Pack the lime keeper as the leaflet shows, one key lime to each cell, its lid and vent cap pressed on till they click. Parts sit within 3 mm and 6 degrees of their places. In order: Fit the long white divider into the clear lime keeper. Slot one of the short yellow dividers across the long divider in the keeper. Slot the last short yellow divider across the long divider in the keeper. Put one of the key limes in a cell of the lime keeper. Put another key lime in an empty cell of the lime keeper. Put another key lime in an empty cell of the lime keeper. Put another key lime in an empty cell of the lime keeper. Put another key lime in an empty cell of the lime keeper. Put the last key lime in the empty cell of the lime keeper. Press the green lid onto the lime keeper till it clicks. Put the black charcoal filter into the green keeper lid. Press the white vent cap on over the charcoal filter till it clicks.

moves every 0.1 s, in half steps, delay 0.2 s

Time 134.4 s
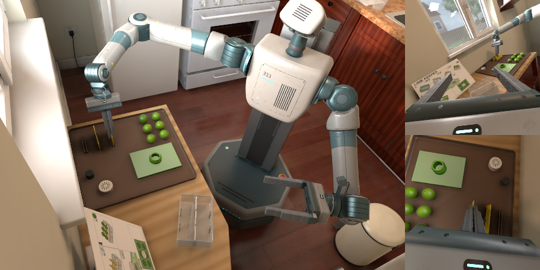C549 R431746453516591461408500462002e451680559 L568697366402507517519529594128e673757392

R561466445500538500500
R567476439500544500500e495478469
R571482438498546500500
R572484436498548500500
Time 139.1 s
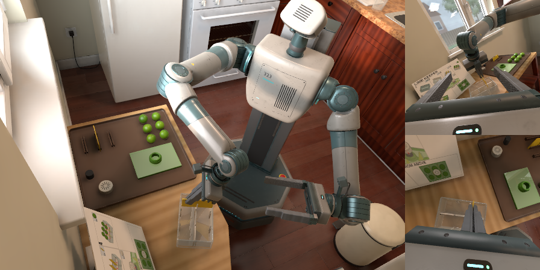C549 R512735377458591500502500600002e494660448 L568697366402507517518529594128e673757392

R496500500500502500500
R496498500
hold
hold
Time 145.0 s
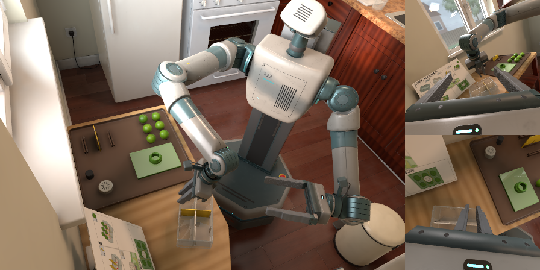C549 R504736382459591504511500599021e489662451 L568697366402507517518529594128e673757392

R390504595502536502503
R390506595502536502500
R388506595500536500500e435504579
R390506595500538500500
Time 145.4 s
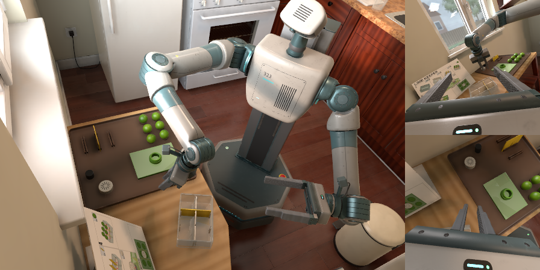C549 R487737396460591512530500596029e477662462 L568697366402507517518529594128e673757392

R389506597500538500505
R389506597502536500500
R390506595502536502500
R390506595502536502500
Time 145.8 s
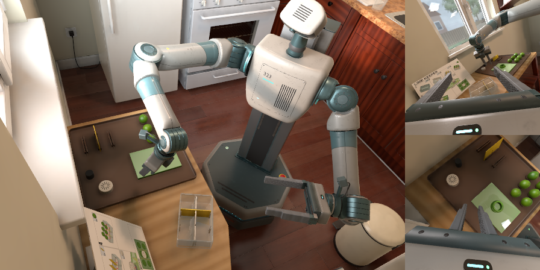C549 R469738411463591520549500587034e467662475 L568697366402507517519529594128e673757392

R392506595500536502500
R392506595500536500500e464510575
R392506593500536500503
R390506593502536502500
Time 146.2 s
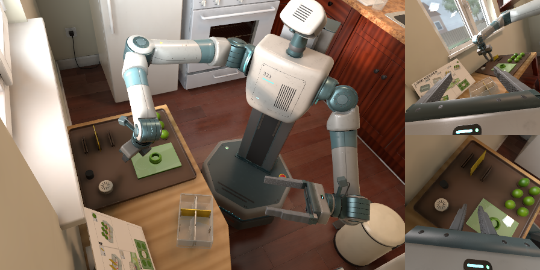C549 R451739426468591527565500576034e459664489 L568697366402507517519529594128e673757392

R392506593502536502500
R392506593502536502500
R392506593500536502500
R398506588500534502500
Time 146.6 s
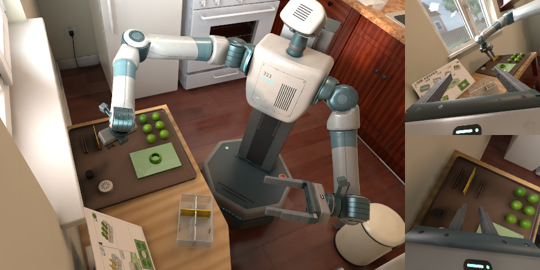C549 R434740441474590534579500562037e454666501 L568697366402507517518529594128e673757393

R409504579500530502500
R429502562502522502500
R450500546502516500500
R472498528
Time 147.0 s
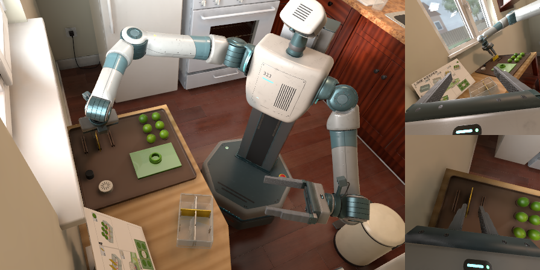C549 R418742454480590538589500546037e451669510 L568697366402507517519529594128e673757393

R487498515
R496498506500502502500
hold
hold
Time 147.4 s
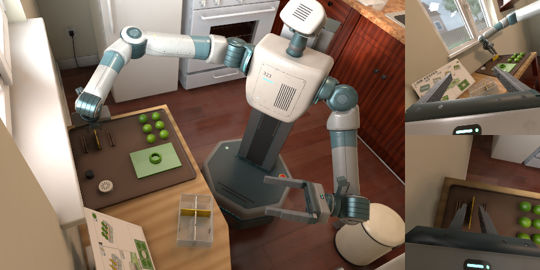C549 R413742459483590540591499541037e450670513 L568697366402507517519529594128e673757393

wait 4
R504496500
R506496499
hold
hold
hold
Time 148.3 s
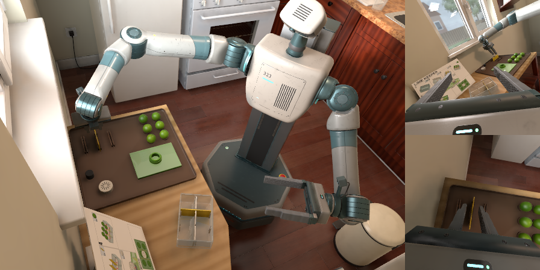C549 R412742459482590540591500541037e450670513 L568697366402507517519529594128e673757393

hold
R502502504
R499506506500500500497
R499516512500502500500e500504500
R497524516500502500493
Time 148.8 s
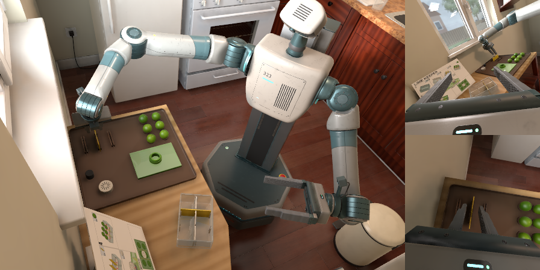C549 R413742458482590540591500541037e450670513 L568697366402507517519529594128e673757393

R496530518
R495534518500502500492
R496532518
R497530516500500500500
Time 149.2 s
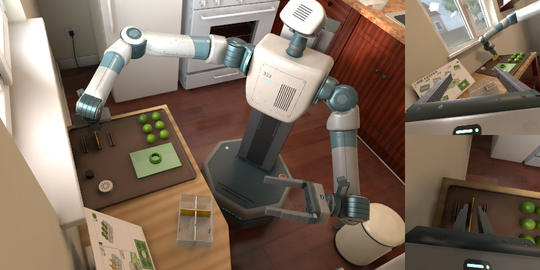C549 R412746461482590540592500540019e450671514 L568697366402507517519529594128e673757392

R497522512
R499514508
R499506506
hold
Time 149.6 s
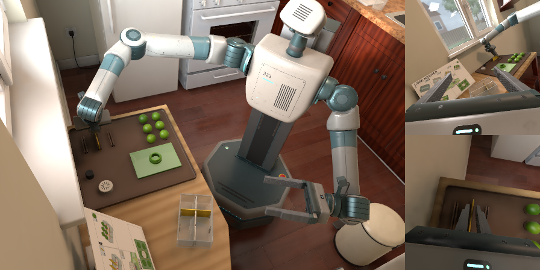C549 R411751463483590540592500540019e449673515 L568697366402507517519529594128e673757392

hold
R502498502500500500481
hold
hold
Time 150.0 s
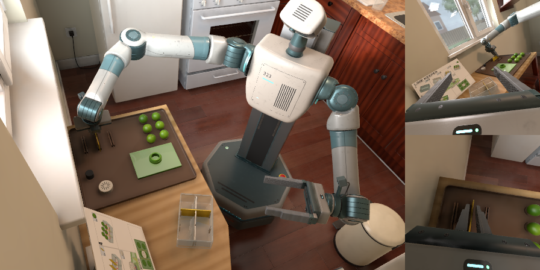C549 R411752463483590540592500540019e449674516 L568697366402507517519529594128e673757392

hold
R502498500
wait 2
R502488500
R502476500
R508454495498498500500
R517438487500496500500
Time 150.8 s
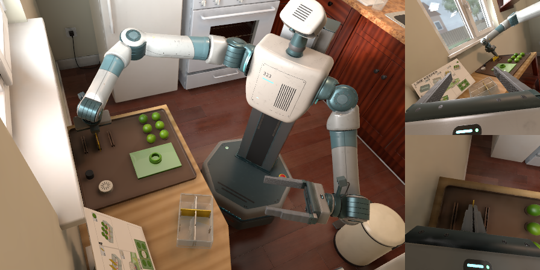C549 R411752463483590540592500540002e449674516 L568697366402507517519529594128e673757392

R535430471500490500500
R552432452500484500500
R572442428500476500500e514466453
R590456413500472500500e517470437
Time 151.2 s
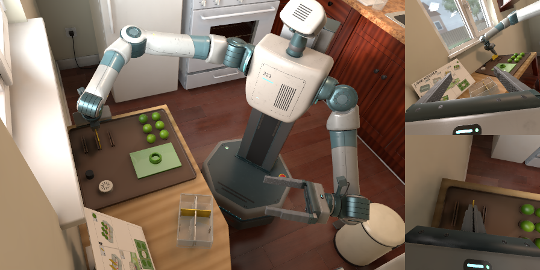C549 R413744461482590539591500542002e450671516 L568697366402507517519529594128e673757392

R601466400500468500500e522472426
R607474397500468500500e525480420
R607478397500466500500e529480414
R609480397500466500500
